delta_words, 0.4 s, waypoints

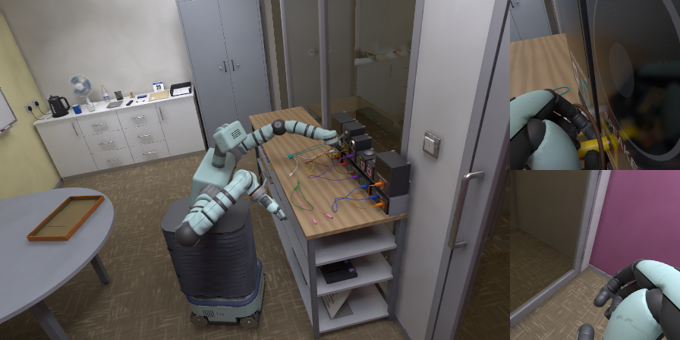R 8 770 982, 49 85 18, 35 0 -94, 13, tips 14 21 90, 14 57 91, 5 37 62. L 398 879 1698, 60 79 13, 22 -1 -98, 0, tips 7 -31 88, 15 -47 92, 6 -38 52. Base. Camera 1013, -7 49 87, 99 13 0

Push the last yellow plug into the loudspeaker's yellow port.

R right 2 down 1 tipaway 0 close 1t500500500i500500500m500500499 L right 9 down 2 near 4 cw 1t511480487i505522483m500500500 B500500500
